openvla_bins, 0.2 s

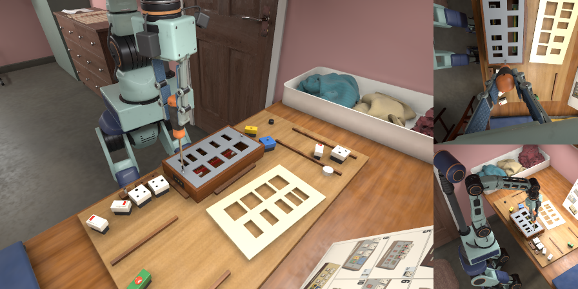R -88 -70 510, 1 79 61, 83 33 -44, 30. Base. Camera 1278, -1 -79 -61

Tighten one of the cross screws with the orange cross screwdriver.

128 130 129 128 91 100 39 128 128 128
